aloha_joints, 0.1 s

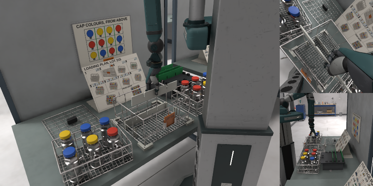R joints -82 60 123 -4 29, 72 315 960, -35 -47 -81, 48 65 -59, 0, tips 20 61 114, 23 71 97, 5 72 103. Torso joints 930. Base. Camera -835 268 1443, 87 14 -46, 13 -99 -6
[-1.438, 1.048, 2.148, -0.073, 0.502, 0.00, 0.020, 0.061, 0.114, 0.023, 0.071, 0.097, 0.005, 0.072, 0.103, 0.930, 0.000, 0.000, 0.000]

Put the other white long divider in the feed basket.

[-1.438, 1.129, 2.110, -0.139, 0.498, 0.00, 0.023, 0.072, 0.106, 0.023, 0.070, 0.098, 0.005, 0.070, 0.104, 0.930, 0.000, 0.000, 0.000]
